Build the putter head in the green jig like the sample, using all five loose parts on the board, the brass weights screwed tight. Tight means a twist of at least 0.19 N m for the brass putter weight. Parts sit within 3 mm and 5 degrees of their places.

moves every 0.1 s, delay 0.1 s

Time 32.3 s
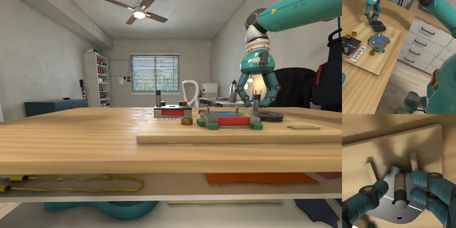C510 R564509351498599487599500485025t500479646i512521646m488521646e592460290 L444442291588546512527473408126t500575645i512426647m488426647e366483267

hold
Rt500506500i500495500m500495500
Rt500506500i500495500m500495500
Rt500506500i500495500m500495500
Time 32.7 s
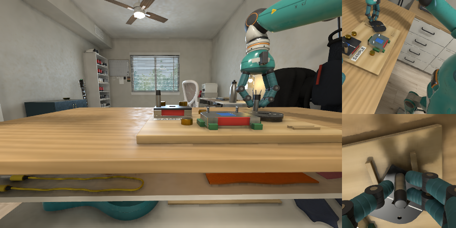C510 R564509351498599486599500485010t500487646i512514647m488514647e592460290 L444442291588546512527473408126t500575645i512426647m488426647e366483267

Rt500506500i500495500m500495500
Rt500501500i500499500m500495500
Rt500500499m500495500
Rm500494500
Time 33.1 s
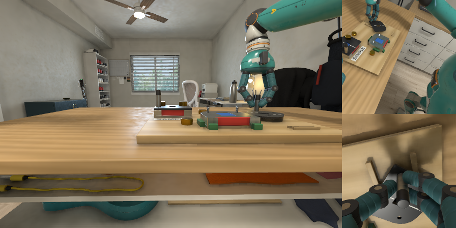C510 R564509351498599487599500485005t500489647i512512647m488510647e592460290 L444442291588546512527473408126t500575645i512426647m488426647e366483267

Rt500504498i500497499m500498499
Rt500509497i500494498m500496498
Rt500513495i500491497m500493496
hold
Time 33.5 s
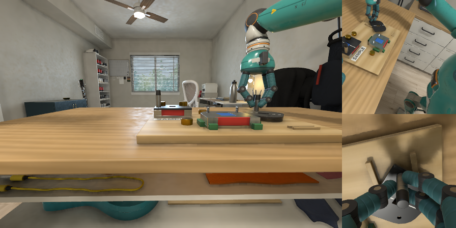C510 R564509351498599486599500485003t500491645i512512647m488508647e592460290 L444442291588546512527473408126t500575645i512426647m488426647e366483267

hold
R499496500t500508497i500492497m500496498
R499492499500499500500
R497486497501494501500
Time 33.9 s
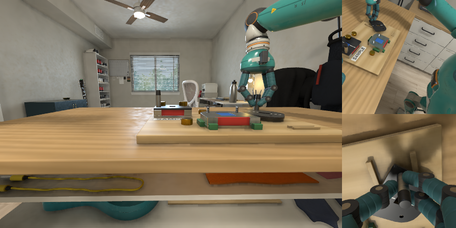C510 R564509351498599486599500485002t500491645i512512647m488508646e592459290 L444442291588546512527473408126t500575645i512426647m488426647e366483267

R494481494501490501500
R489479491502484501500t500509496i500491497m500495498
R486481489502480501500t500510495i500490496m500494497
R485486488502477501500t500511495i500489496m500493497
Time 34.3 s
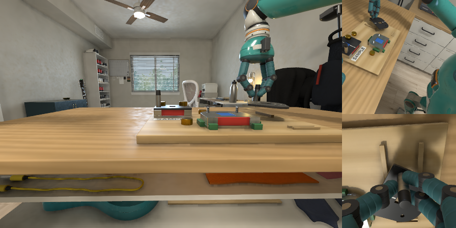C510 R560501348499599489600501504002t500491646i512512647m488508646e593456289 L444442291588546512527473408126t500575645i512426647m488426647e366483267

R484491487502475501500
R484495487502475501500t500511495
R483498487501475501500
R483500487501475500500
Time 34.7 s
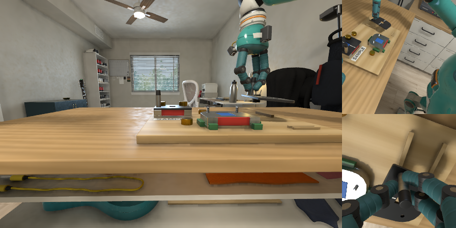C510 R552497342502600493590501545001t500492645i512512647m488508646e595454287 L444442291588546512527473408126t500575645i512426647m488426647e366483267

R483500487501474500500e501496498
R484499487501474500500e500489497
R484499487501475500500e499490498
R483500487501475500500e499495499
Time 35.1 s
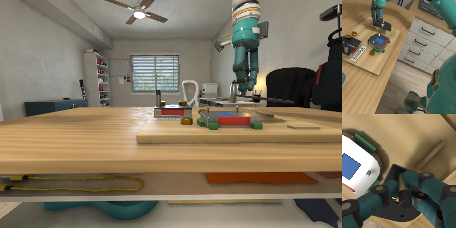C510 R546497337504600496569500572001t500492645i512512647m488507646e595452287 L444442291588546512527473408126t500575645i512426647m488426647e366483267

R483500487501475500500
R483500486501475499500
R483499486501474499500
R483499487500474498500
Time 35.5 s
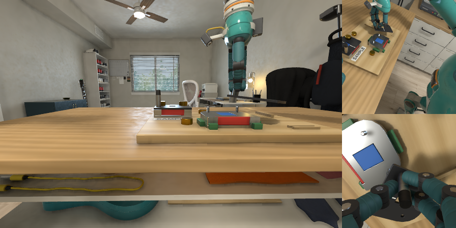C510 R538497331506600500537498593001t500492645i512512647m488507646e594450287 L444442291588546512527473408126t500575645i512426647m488426647e366483267

R483500487500475498500
R483500487500475498500
R483500487500475498500
R483500487500475498500i500488495
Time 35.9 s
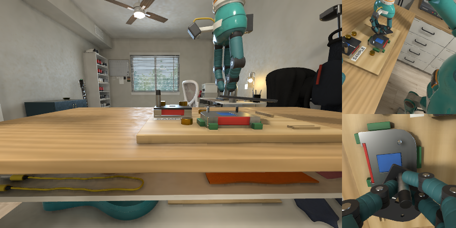C510 R531498325509600503498497600001t500492645i512512647m488507646e591450288 L444442291588546512527473408126t500575645i512426647m488426647e366483267

R484500487500475497500
R484500487500476497500e490495503
R485501488500477497500e491490501
R487502490499480497500e491488500
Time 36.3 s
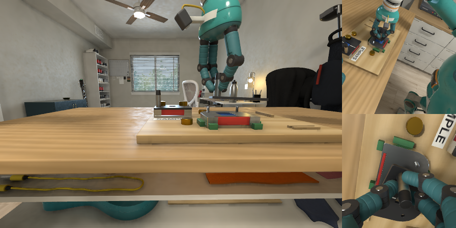C510 R524498320511599507462497592001t500492645i512512647m488507646e588450290 L444442291588546512527473408126t500575645i512426647m488426647e366483267

R490503492499485498500e493491500
R494503495500492499500e496498501
R497503498500496500500
R499502499
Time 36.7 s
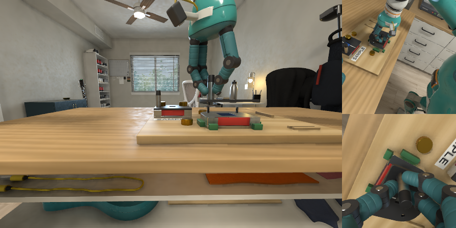C510 R520500317512599509444499583001t500492645i512512647m488507646e585447290 L444442291588546512527473408126t500575645i512426647m488426647e366483267

hold
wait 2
R501501500501501499500
R501502499503502500500
R501503498504504500500
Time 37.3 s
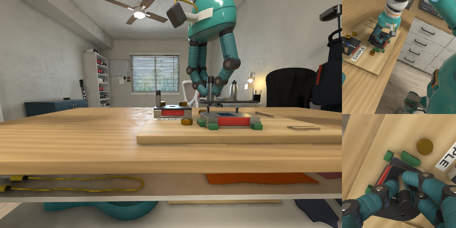C510 R520500317512599510445498583001t500492645i512512647m488507646e585447290 L444442291588546512527473408126t500575645i512426647m488426647e366483267

R501503498504505500500
R501502499504504500500
R501501499503503500500
R500501499
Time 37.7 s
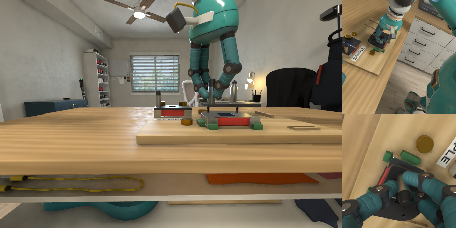C510 R521501316512598514450494586001t500492645i512512647m488507646e586447290 L444442291588546512527473408126t500575645i512426647m488426647e366483267

hold
hold
hold
R500500500500501500500
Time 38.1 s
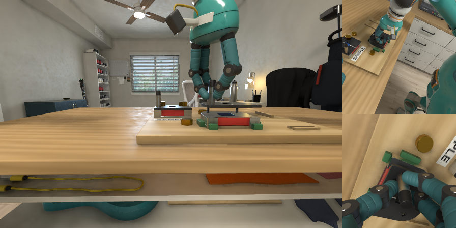C510 R521502316513598515451493587001t500492645i512512647m488507646e586447290 L444442291588546512527473408126t500575645i512426647m488426647e366483267

R500502500
R500504501500501500500
R500504501
R500504500
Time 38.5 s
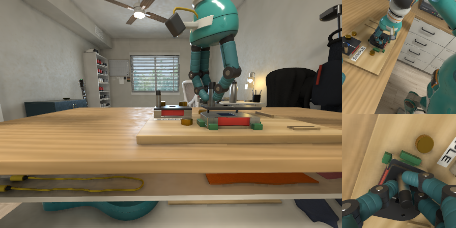C510 R521503316513598515452493588001t500492645i512512647m488507646e586448290 L444442291588546512527473408126t500575645i512426647m488426647e366483267

R500505499
R500505500
R500505500
R500505500
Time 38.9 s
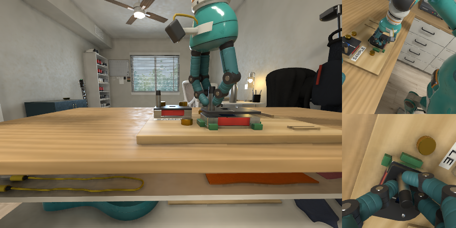C510 R521505316513598515452493588001t500492645i512512647m488507646e586449290 L444442291588546512527473408126t500575645i512426647m488426647e366483267

R500504500
R500502500
R500501500
hold
R500500500
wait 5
Rt500510496m500495498
Rt500505498i500494498m500498499
Rt500499500i500501500m500501500
Rt500498500i500502500m500502500
Rt500497500i500503500m500503500
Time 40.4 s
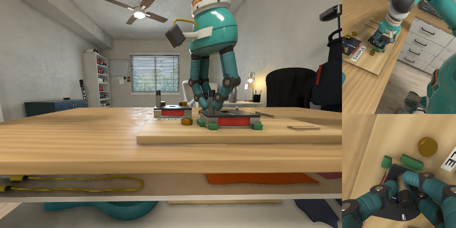C510 R521506316513598515452493588003t500490646i512513647m488508646e586450290 L444442291588546512527473408126t500575645i512426647m488426647e366483267

Rt500496500i500503500m500504500
Rt500491500i500508500m500510500
Rt500491500i500510500m500513500
Rt500493500i500505500m500509501
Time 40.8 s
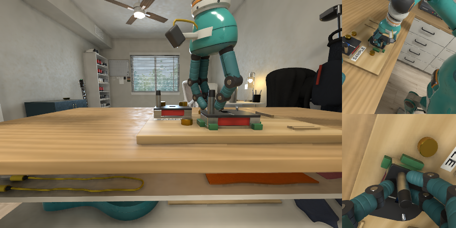C510 R521506316513598515452493588019t500482646i512521647m488517646e586450290 L444442291588546512527473408126t500575645i512426647m488426647e366483267

Ri500500499
Ri500498500m500501500
hold
Ri500499500
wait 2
R500497500
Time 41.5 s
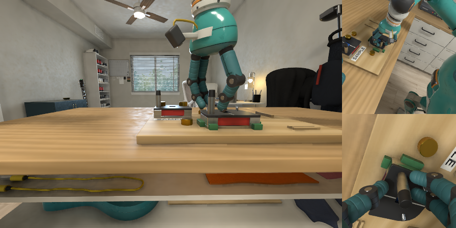C510 R521506316513598515452493587025t500479646i512521647m488521646e586450291 L444442291588546512527473408126t500575645i512426647m488426647e366483267

R500492500
R500485500
R499479500500502501500t500497500i500503500m500503500
R495475503500506503500
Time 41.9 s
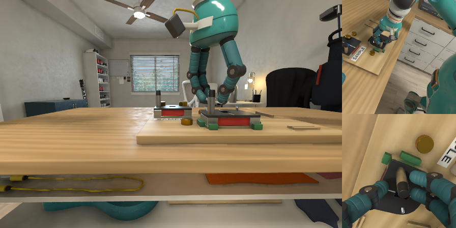C510 R521502316512598515452493588025t500479646i512521647m488521646e586448290 L444442291588546512527473408126t500575645i512426647m488426647e366483267

R489474505499510506500t500497500
R483483508496516508500
R480495510495520509500
R481514510494519508500
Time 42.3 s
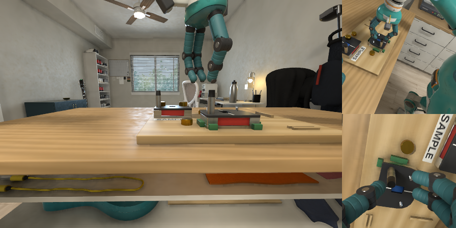C510 R515493319505599510471492595031t500475646i512523647m488524646e583445290 L444442291588546512527473408126t500575645i512426647m488426647e366483267

R484528508494515506500
R490534505495509503500
R495531502497505501500e497513504
R498522501e500509502
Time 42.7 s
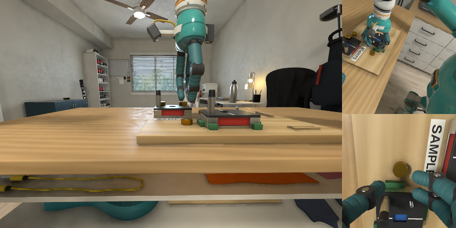C510 R509504321500600501490499600031t500475646i512523647m488524646e579452293 L444442291588546512527473408126t500575645i512426647m488426647e366483267

R499513500e501506501
R500506500
R500502500
hold
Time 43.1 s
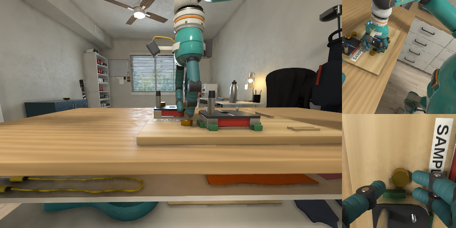C510 R509510322499600501491499600031t500475646i512523647m488524646e578455294 L444443291588546512527473408126t500575645i512426647m488426647e366483267

hold
R500501500
R500504500
R500508500
R500510500
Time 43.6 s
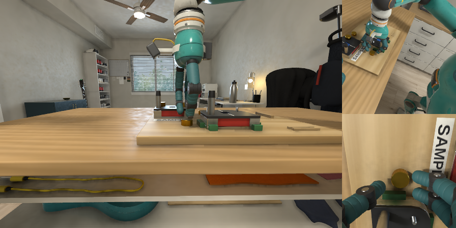C510 R509511322499600501491499600031t500475646i512523647m488524646e578455294 L444443291588546512527473408126t500575645i512426647m488426647e366483267

R499509500
R499507500
R500505500
R500503500
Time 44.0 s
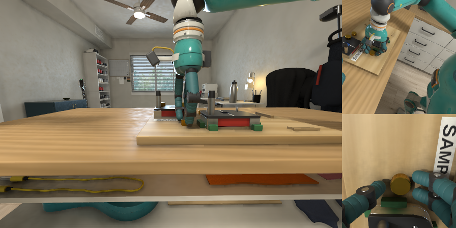C510 R508515321499600501491499600031t500475646i512523647m488524646e578457295 L444443291588546512527473408126t500575645i512426647m488426647e366483267

hold
hold
Rt500505500i500496500m500496500
Ri500495500m500495500
Rt500506500i500495500
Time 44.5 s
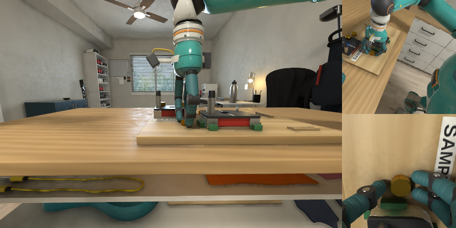C510 R508515321499600501491499600027t500478646i512522647m488522646e578458295 L444443291588546512527473408126t500575645i512426647m488426647e366483267

Rt500506500i500495500m500495500
Rt500506500i500495500m500495500
Rt500501500i500495500m500499500
Rt500502499i500499500m500499500
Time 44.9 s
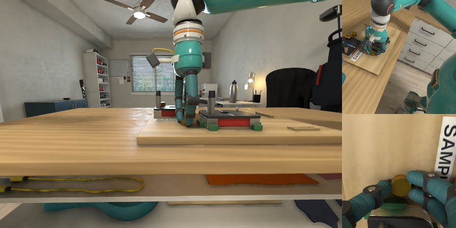C510 R508515322499600501491499600018t500482646i512516647m488518647e578458295 L444443291588546512527473408126t500575645i512426647m488426647e366483267

Rt500506498i500497499m500496499
Rt500510497i500495498m500494498
Rt500508497i500496498m500495498
hold
Ri500495498
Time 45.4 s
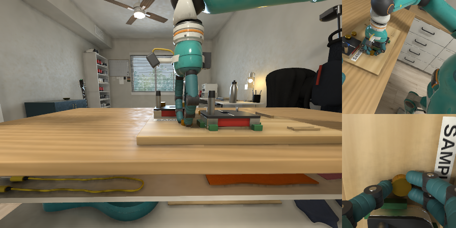C510 R508515321499600501491499600016t500484646i512516647m488518647e578458295 L444443291588546512527473408126t500575645i512426647m488426647e366483267

Rt500506498m500494498
hold
R500497500
R501493500
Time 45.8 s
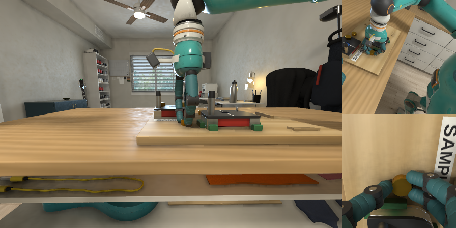C510 R508515322499600501491499600016t500484646i512517647m488518647e578458295 L444443291588546512527473408126t500575645i512426647m488426647e366483267

R501485500
R502477500
R506468501
R512464501
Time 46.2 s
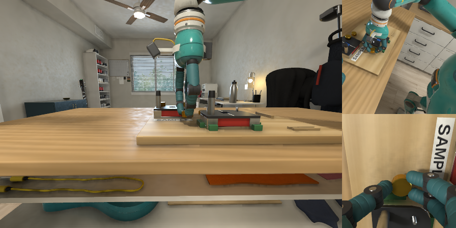C510 R509509322499600501491499600016t500484646i512517647m488518647e579454294 L444443291588546512527473408126t500575645i512426647m488426647e366483267

R522467503
R531474505
R540484507500499500500
R545494507
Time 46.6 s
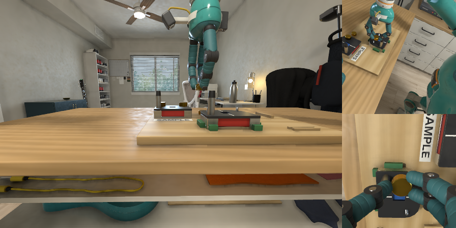C510 R520494323499600501491499600016t500484646i512517647m488518647e588448289 L444443291588546512527473408126t500575645i512426647m488426647e366483267

R544505507500499499500e530503486
R539513507e526505487
R528517505
R517518503500499500500
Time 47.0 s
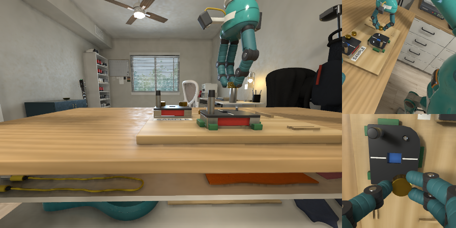C510 R536496326500600501490499599016t500484646i512517647m488518647e598449285 L444442291588546512527473408126t500575645i512426647m488426647e366483267

R507514502
R502509501
hold
hold
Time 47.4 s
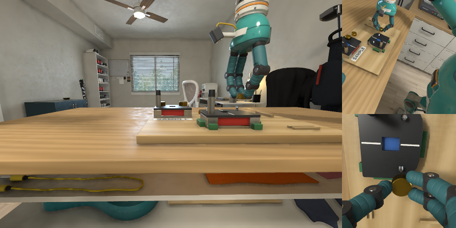C510 R541502327500600501489499599016t500484646i512517647m488518647e601453283 L444442291588546512527473408126t500575645i512426647m488426647e366483267

R499500500
hold
hold
hold
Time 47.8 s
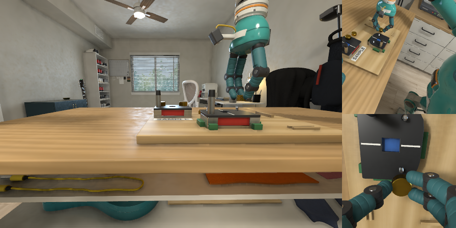C510 R541502327500600501489499599016t500484646i512517647m488518647e601453283 L444442291588546512527473408126t500575645i512426647m488426647e366483267

hold
R499501500
R497503500
R496504500
R497504500
R497504500
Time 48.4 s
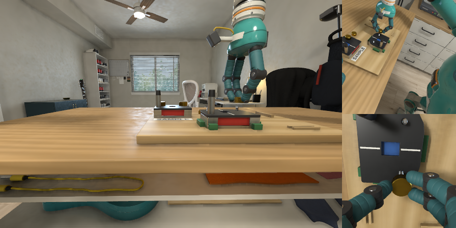C510 R539504327500600501489499599016t500484646i512517647m488518647e600453284 L444442291588546512527473408126t500575645i512426647m488426647e366483267

R497504500
R497504500
R498504500
R499505500
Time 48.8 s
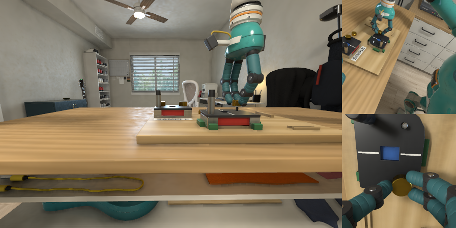C510 R538505327500600501489499599016t500484646i512517647m488518647e600454285 L444442291588546512527473408126t500575645i512426647m488426647e366483267

R500505500
R500504500
R500503500
hold
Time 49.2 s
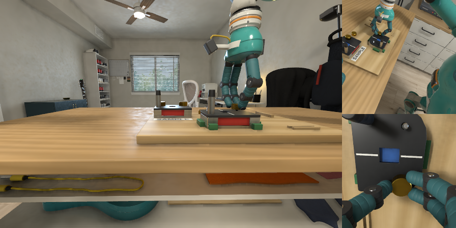C510 R538507327500600501489499599016t500484646i512516646m488518646e600455285 L444442291588546512527473408126t500575645i512426647m488426647e366483267

hold
R500500500t500508497i500494498m500493498
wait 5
R499500500500523500500t500506497i500495498m500495498
R499500500500547500500t500506498m500495499
R499500501500555500500t500505498i500496499m500496499
R499500501500555501500t500506498m500494498e499493499
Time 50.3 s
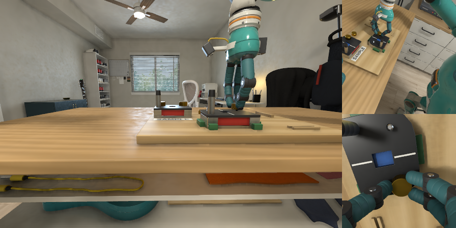C510 R538507327500600501523499597016t500484645i512516646m488518646e600455285 L444442291588546512527473408126t500575645i512426647m488426647e366483267

R499500501500555501500i500495499
R499500501500556500500
R499500501500556500500
R500500501500556501500
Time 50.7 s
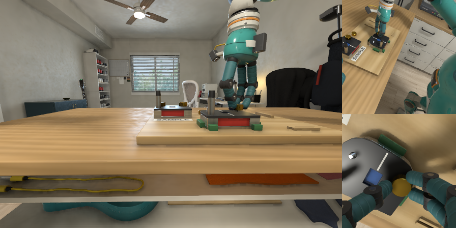C510 R538508327500600500587500549016t500484645i512516647m488518646e599453285 L444442291588546512527473408126t500575645i512426647m488426647e366483267

R500500501500555501500e499491498
R500500501500555500500t500505498
R500500501500555500500m500495499
R500500500500556500500
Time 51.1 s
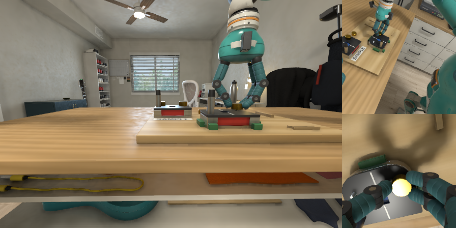C510 R538507328500600501591501458016t500484645i512516647m488518646e598449284 L444442291588546512527473408126t500575645i512426647m488426647e366483267

R501500500500556501500i500496498
R501500500501556501500
R501500500500555500500e499492498
R500500500500555500500
